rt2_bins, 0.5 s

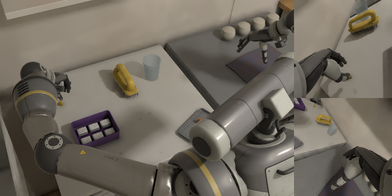R 600 -280 178, 0 0 -100, 91 42 0, 81, tips 13 -10 103, 18 89 104, 3 90 105, -11 90 102, -24 88 86. L 812 356 67, -1 0 -100, -73 68 0, 27, tips 12 -19 105, 20 -59 106, 6 -59 105, -8 -34 55, -18 -33 50. Camera -30 436 897, 61 -30 -73, -43 -90 1

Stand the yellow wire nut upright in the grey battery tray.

0 128 128 128 128 128 128 0 128 128 128 128 128 128 128 128 128 128 128 128 128 128 128 136 138 120 127 127 136 169 128 128 128 128 128 128 128 128 128 128 128 128 128 128 128
